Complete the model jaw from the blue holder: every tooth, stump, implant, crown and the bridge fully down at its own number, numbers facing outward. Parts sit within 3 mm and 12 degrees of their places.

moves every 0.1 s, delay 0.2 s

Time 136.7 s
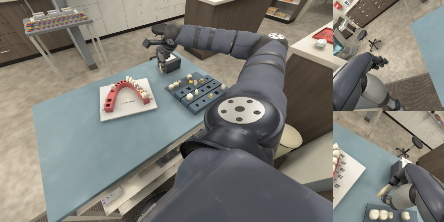C552 R491602405500600499465501594004t515535625i515563625m507545563r490542556l478542551e574552349 L383562247500600500579500438096t515512623i521394624m504394625r487393622l472396602e384549161 E448552

R449500500500505500500e451507516
R449499500501505500500e448507513
R449500500501505500500
R451502500500504500500
R455505500500504500500
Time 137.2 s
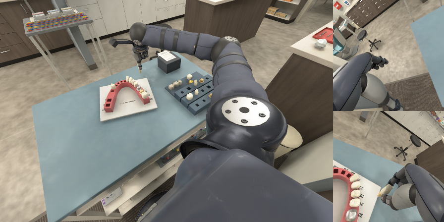C552 R463602405500600500475500597004t515535625i515563625m507545563r490542556l478542551e547558359 L383562247500600500579500438096t515512623i521394624m504394625r487393622l472396602e384549161 E448552

R465510500501504500500
R477516500
R489519499500501501500
R497520500
R500517500
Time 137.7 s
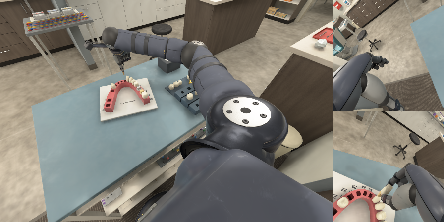C552 R441606405501600500481500598004t515535625i515563625m507545563r490542556l478542551e524562360 L383562247500600500579500438096t515512623i521394624m504394625r487393622l472396602e385549161 E448552

R501513500
R501507500
hold
hold
hold
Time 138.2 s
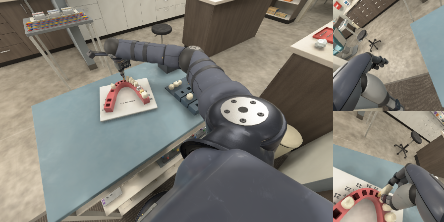C552 R440614405500600500482500598004t515535625i515563625m507545563r490542556l478542551e523566359 L383562247500600500579500438096t515512623i521394624m504394625r487393622l472396602e385549161 E448552

hold
R500501499t501512496i502487496
R500503499t501513495i502485495r499501500
R500505500t501514495
R500506500
R500506499
R500506500
